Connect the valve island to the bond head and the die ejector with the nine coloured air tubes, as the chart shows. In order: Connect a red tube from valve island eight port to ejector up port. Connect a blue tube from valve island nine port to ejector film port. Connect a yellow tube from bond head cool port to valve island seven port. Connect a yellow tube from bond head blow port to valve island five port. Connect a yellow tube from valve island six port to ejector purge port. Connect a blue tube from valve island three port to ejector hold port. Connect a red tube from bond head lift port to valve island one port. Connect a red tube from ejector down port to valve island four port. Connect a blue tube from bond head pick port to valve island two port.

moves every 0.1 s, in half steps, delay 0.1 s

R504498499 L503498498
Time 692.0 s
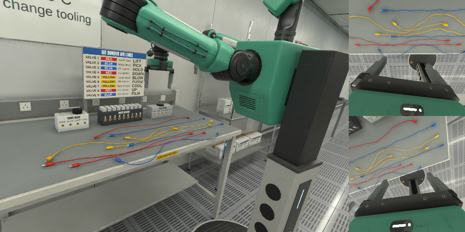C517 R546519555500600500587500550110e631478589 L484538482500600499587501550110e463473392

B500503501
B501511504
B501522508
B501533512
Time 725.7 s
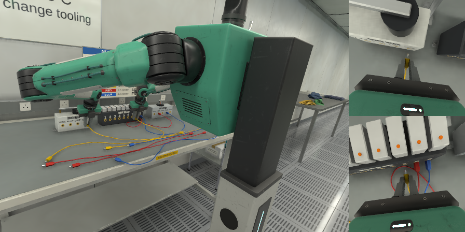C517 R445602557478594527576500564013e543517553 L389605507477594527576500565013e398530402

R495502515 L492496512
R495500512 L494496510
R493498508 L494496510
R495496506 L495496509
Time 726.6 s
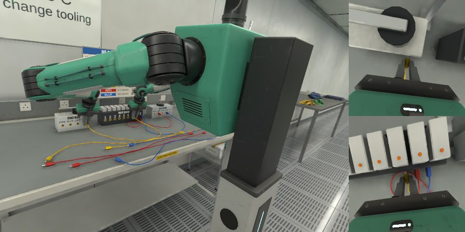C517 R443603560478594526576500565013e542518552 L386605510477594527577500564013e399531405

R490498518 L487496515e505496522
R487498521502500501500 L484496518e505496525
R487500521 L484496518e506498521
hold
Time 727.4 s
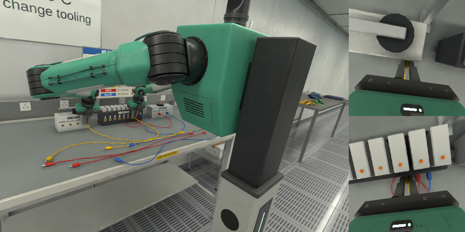C517 R441603562478594526576500565013e540519550 L385605512478594526577500564013e400530408

R508498497 L505498494
R508498497
hold
hold
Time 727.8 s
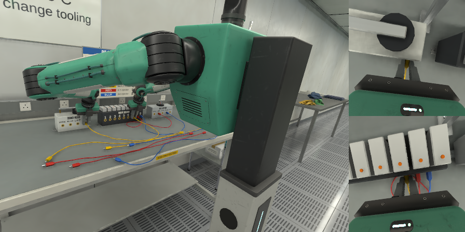C517 R441603562477594527576500565013e541518551 L385605512477594527577500564013e399530406

R504496498500500500500 B500500500
hold
hold
R504496498
R504496498500500500510 L505496497500500500510
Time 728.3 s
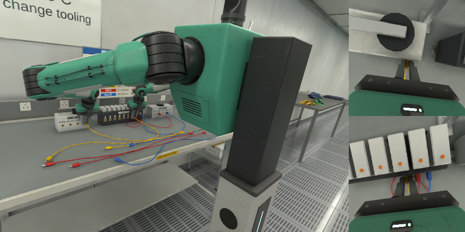C517 R441603562477594526576500565013e541518552 L385605512477593527577500564013e399530406

R504496498500500500509 L505496497500500500509
hold
L501498498
R505494497500502500500 L503492497500496500500
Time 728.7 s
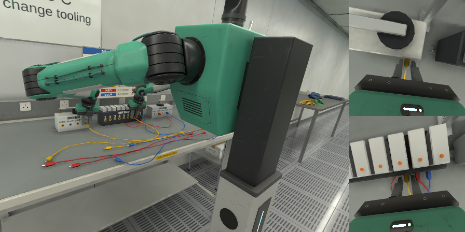C517 R442602561477594526576500565023e541518552 L385605511477593527577500564022e399530406

R511480491500506500500 L509472489500486500500
R520464486500516500500 L512456474500472500500
R535458480500528500500 L511456454500458500500
R552464479500538500500 L509468437498448499500
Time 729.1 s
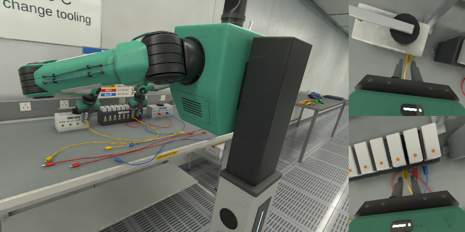C517 R446597559480594529583500556022e543514553 L387598506472593522563500578022e397528402

R568476476500542500500 L504480425498444499500
R576484476500542500500 L501488419500444500500e493496462
R580490477500542500500 L498494416500444500500e494496461
R582496478498542499500 L498496416500442500500e496498462
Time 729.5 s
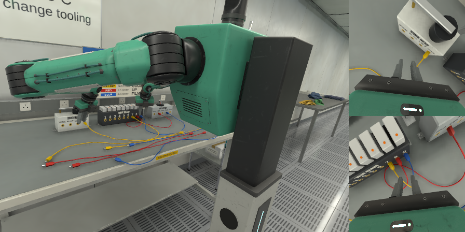C517 R459593554489594533595501531022e549511556 L386595491466594511530500595022e396527395

R582500478498542499500 L498498416500442500500
R580502477500542500500 L498500416498444499500
R580502477500542500500 L498502416498444499500
R583502477498542499500 L499502418500444500500
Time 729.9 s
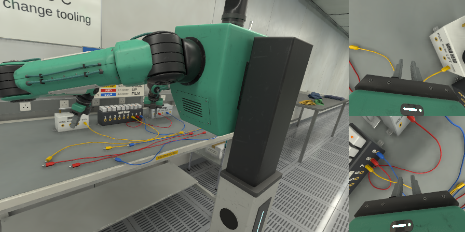C517 R478593549501594535600501496022e560512560 L385595471466594494483500598022e395527383

R582502478498542499500 L501504416500444500500
R582502478500542500500 L501502416500444500500
R583504477500542500500 L499502418500444500500e502496457
R582504475500542500500 L499502418501444498500e504492456
